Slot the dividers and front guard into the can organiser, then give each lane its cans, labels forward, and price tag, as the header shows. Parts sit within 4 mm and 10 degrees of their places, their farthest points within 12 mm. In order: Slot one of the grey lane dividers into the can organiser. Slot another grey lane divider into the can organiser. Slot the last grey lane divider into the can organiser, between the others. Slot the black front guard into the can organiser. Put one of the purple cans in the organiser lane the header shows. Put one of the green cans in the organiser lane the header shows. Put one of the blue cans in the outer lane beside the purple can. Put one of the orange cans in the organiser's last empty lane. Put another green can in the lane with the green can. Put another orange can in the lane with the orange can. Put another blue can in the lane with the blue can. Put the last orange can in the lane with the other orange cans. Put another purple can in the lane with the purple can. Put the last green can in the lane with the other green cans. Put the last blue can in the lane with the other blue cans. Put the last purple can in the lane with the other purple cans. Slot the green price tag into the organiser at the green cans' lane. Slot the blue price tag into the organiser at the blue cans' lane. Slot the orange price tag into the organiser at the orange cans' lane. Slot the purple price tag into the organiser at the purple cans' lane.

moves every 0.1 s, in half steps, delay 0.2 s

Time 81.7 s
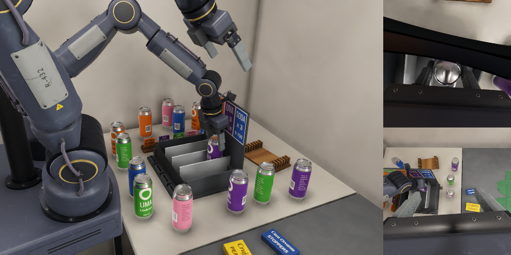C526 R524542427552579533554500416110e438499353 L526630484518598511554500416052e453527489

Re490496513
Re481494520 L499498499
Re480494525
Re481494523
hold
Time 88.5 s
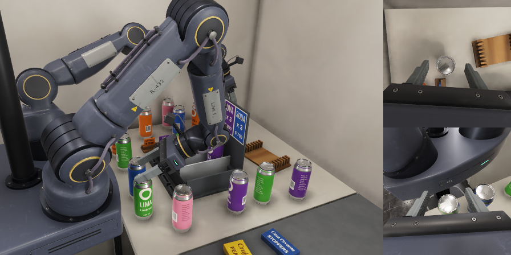C526 R468620426416553493492500600073e502517400 L545617552536593512531500405073e452549516

R496546499e534542505
R499524499
R499510499
L496498499
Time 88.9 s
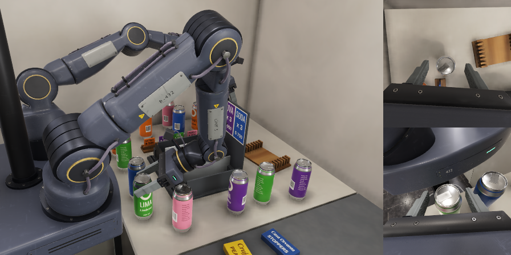C526 R467631426415553493492500600073e510525402 L545617552536593512531500405073e452549516

hold
R497498500
Re496498513
Re488496527
Re484494532
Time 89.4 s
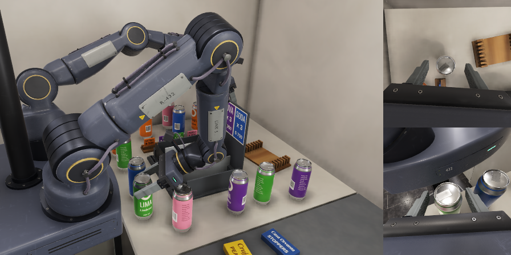C526 R467631426416553493492500600073e510526403 L545617552536593512531500405073e452549516

hold
hold
hold
hold
